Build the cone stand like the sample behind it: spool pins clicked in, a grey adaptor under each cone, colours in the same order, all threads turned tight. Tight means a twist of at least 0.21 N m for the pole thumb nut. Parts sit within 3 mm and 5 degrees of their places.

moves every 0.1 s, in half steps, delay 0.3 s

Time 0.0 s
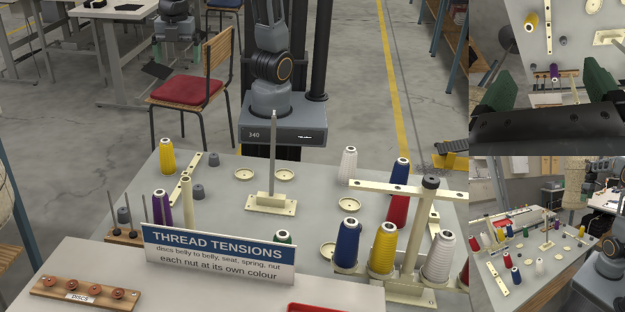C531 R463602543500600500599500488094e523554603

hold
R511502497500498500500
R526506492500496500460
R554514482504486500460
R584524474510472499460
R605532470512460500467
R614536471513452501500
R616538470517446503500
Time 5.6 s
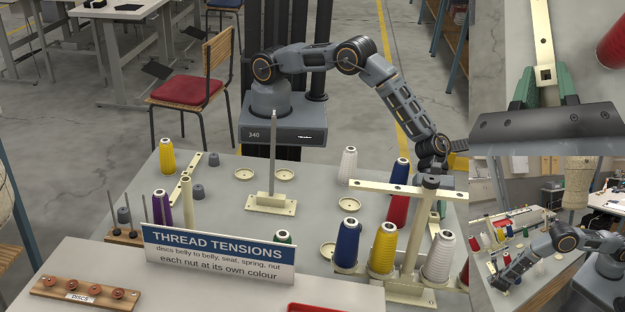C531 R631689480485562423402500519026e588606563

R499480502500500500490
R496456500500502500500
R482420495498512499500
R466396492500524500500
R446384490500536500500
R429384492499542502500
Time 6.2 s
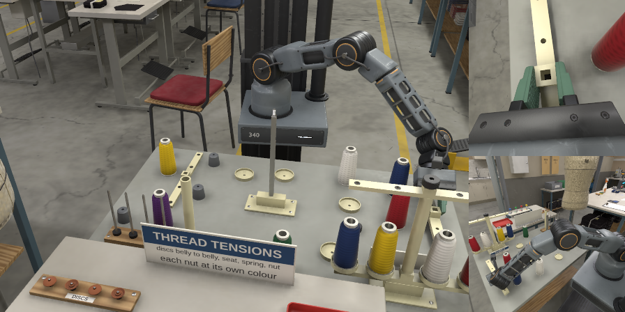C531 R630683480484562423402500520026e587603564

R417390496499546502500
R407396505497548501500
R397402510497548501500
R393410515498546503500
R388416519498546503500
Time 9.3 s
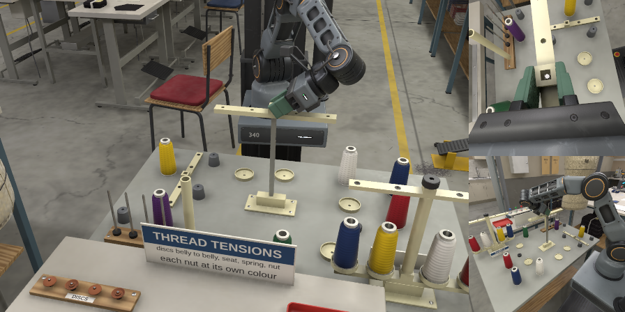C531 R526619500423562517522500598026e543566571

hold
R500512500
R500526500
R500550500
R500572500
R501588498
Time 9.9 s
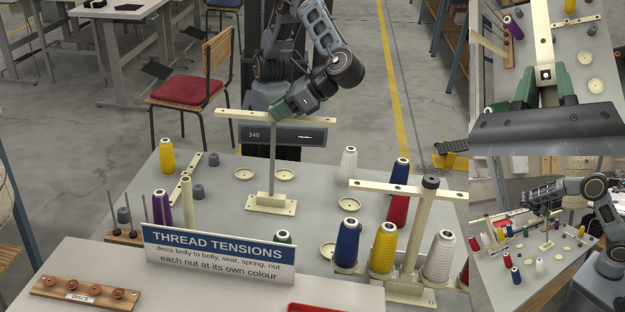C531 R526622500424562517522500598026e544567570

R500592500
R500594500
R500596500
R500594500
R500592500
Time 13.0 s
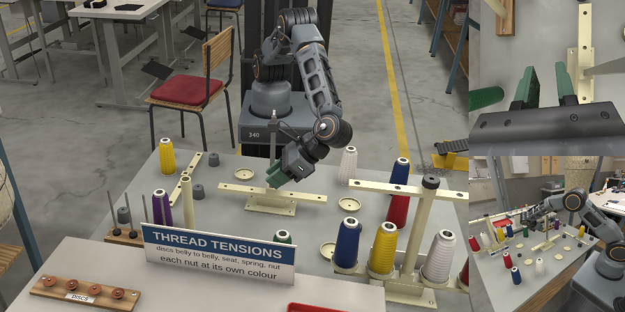C531 R518656480434575502503500600026e541581554

R377474485501472487500
R375476489501474489500
R376478491501474489500
R376480491503472490500
R376482491502472492500
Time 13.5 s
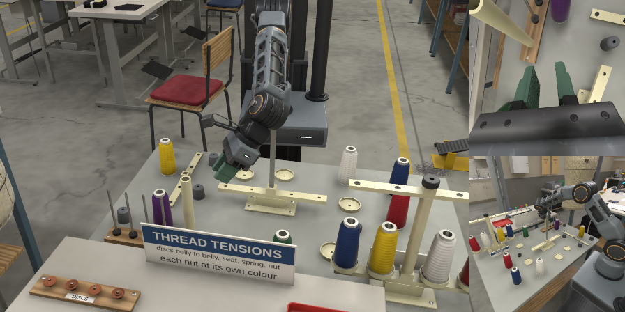C531 R489649474444582489481500598026e528576558

R374486490501472494500
R374486490501472494500
R374490490503472495500
R377498490505470496500
R392510491502472497500
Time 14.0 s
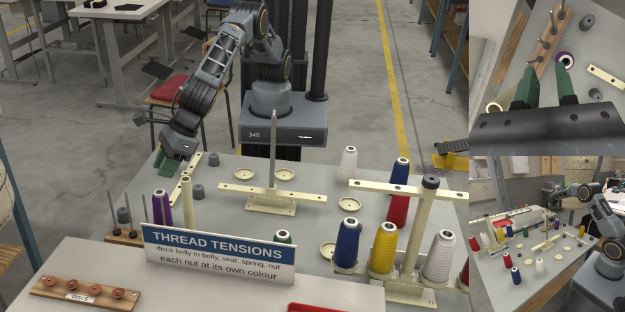C531 R452644471456587477455501589026e508582558

R413522492502478497500
R446528494501486498500
R474528497
R492514498
hold
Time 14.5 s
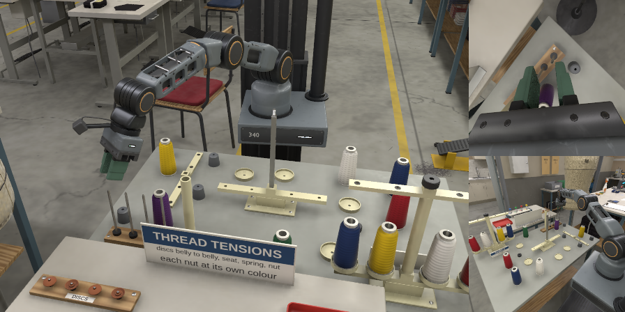C531 R426648469466589471437501578026e491602553

R500502500
hold
hold
R500510500
R500522500
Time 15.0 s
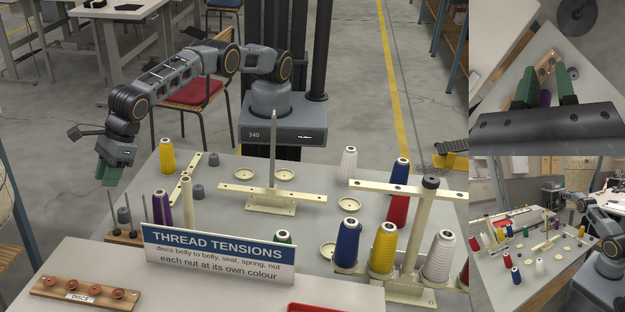C531 R425649469465589470437501577026e491603553

R500542500
R500556500
R500562500
R500556500
R500540500
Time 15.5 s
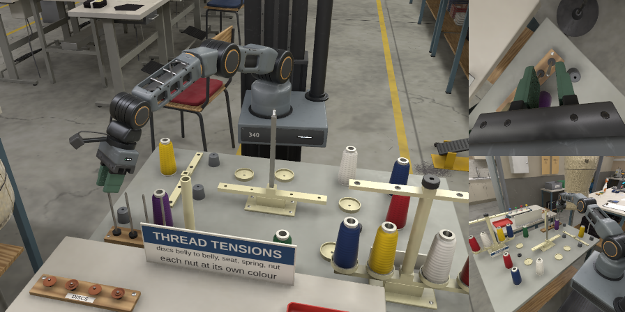C531 R425658469465589471437501577026e490604553

R501526498
hold
hold
R500500500500500500474
hold
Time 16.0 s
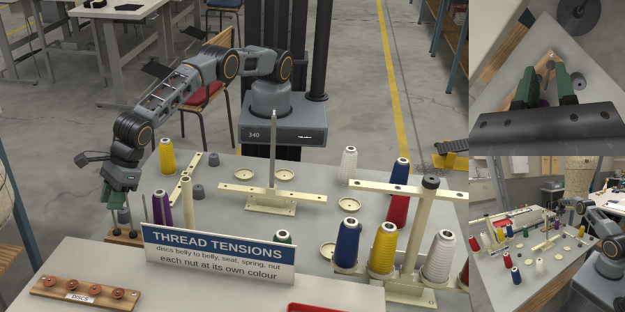C531 R425667469465589471437501577026e490607552

hold
hold
hold
hold
hold
hold
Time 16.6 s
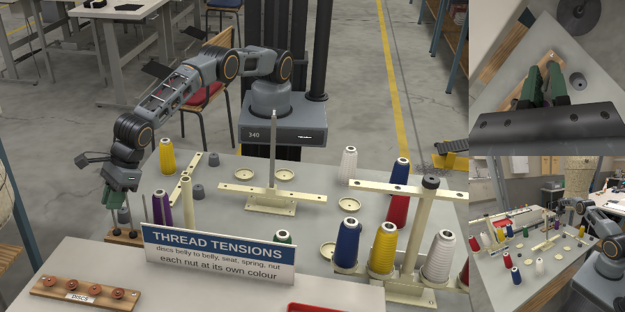C531 R425667469465589471437501577006e490607552

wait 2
R500480500
R503458502
R513430510499508502500
R527414518498520503500
R551404527497536505500
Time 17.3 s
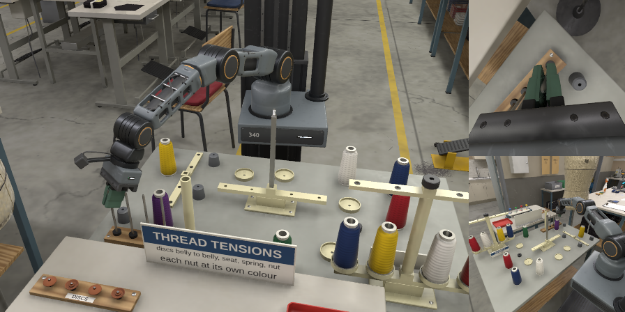C531 R425665469465589471437500577005e490605552

R574408535496550507500
R595420536498556508500
R609436528499558506500
R619454517501558503500
R627468512502558501500
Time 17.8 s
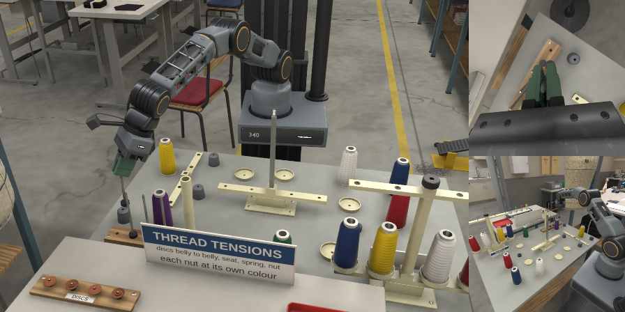C531 R435644474456587478457501590005e500587558

R631480508503556499500
R633490505501554498500
R634502503500554496500
R635510506500554496500
R636516508499552495500
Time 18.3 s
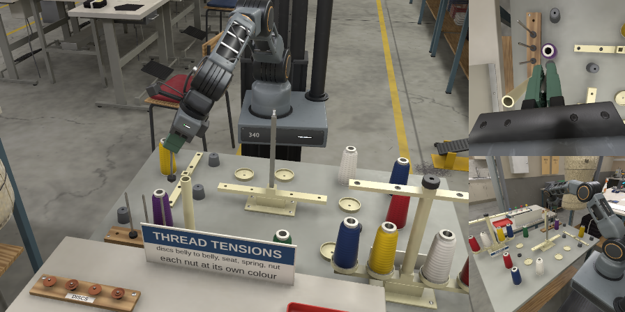C531 R471632480448585506513501599005e519578557

R635520513499552495500
R633528521499554495500
R631534529499554495500
R626540542499554495500
R615546552498554496500
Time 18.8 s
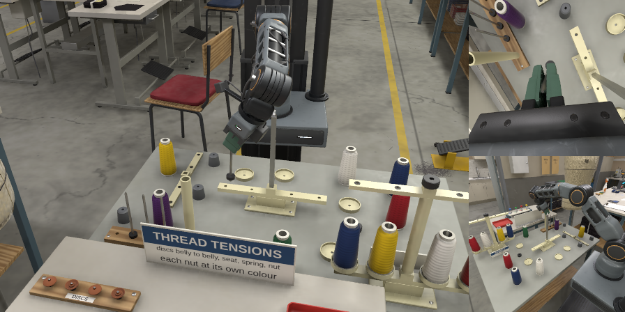C531 R506635482460587527558501582005e531581553

R594556554498546496500
R570562547499536497500
R540554530501522498500
R518540513
R505522503
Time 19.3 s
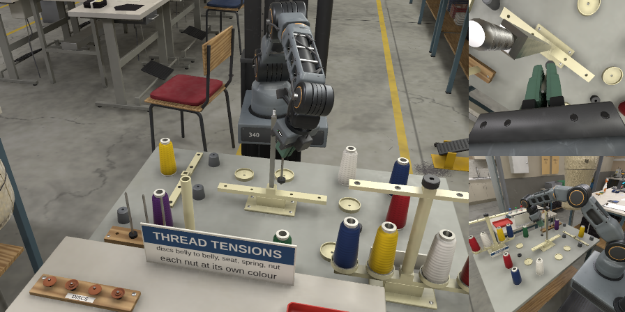C531 R535647495478589539588501548005e539578556

hold
hold
hold
R499504497
R501510498
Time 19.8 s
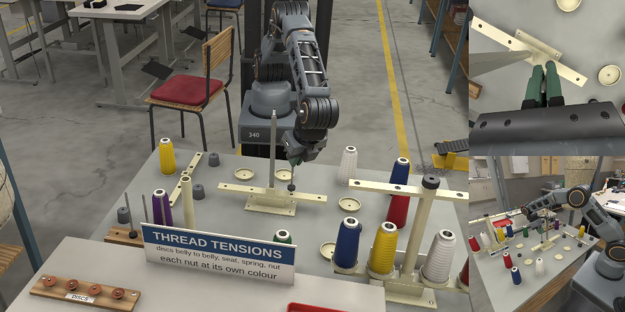C531 R539654497481589541591500542005e539579555

R501514498
R500514500
R500516500
R500518500
R500522500
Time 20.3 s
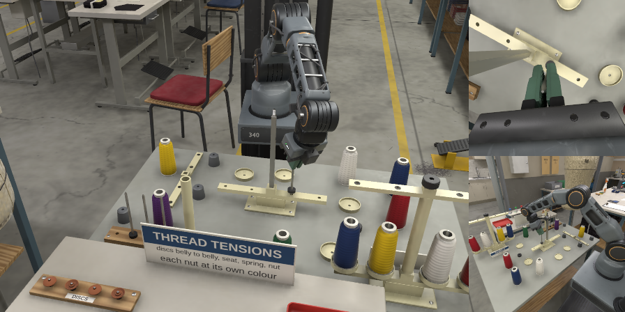C531 R539656497481589541591500542005e539580555

R500524500
hold
hold
hold
R497506501
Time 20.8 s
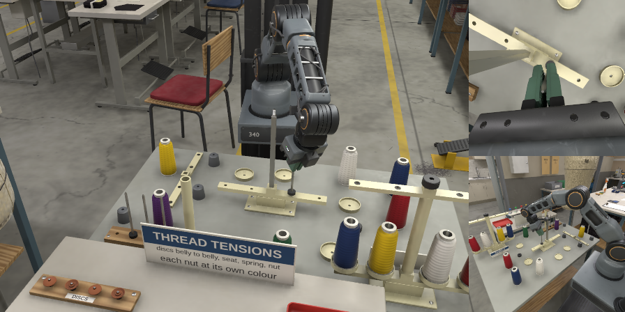C531 R539658497481589542591500542005e540581554

R497500501
R499494502
R500492500
R500492500
hold
hold
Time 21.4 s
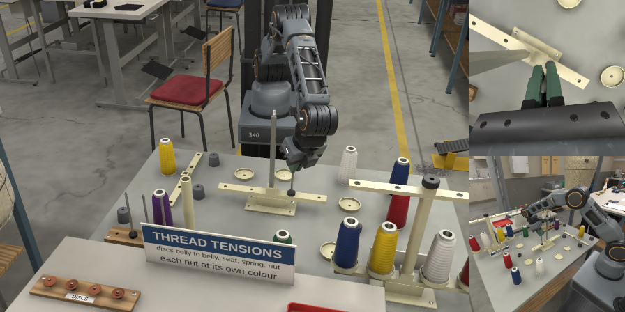C531 R539658497481589541591500542005e539580554

hold
R500504500
R500506500500502500513
R500506500
hold
hold
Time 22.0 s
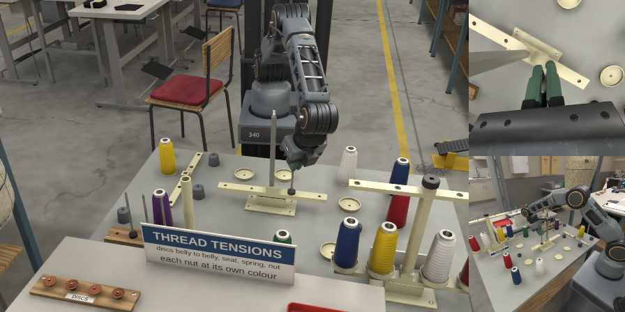C531 R539657497481589541591500542005e539580554

hold
hold
hold
hold
R502484492
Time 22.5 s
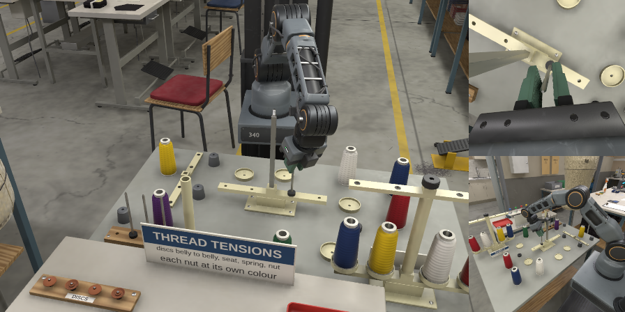C531 R539658497481589541591500541018e539580554

R506466485
R510452478
R509444475500502500508
R495446476495514497500
R477454480487532495500
R448466482475558495500
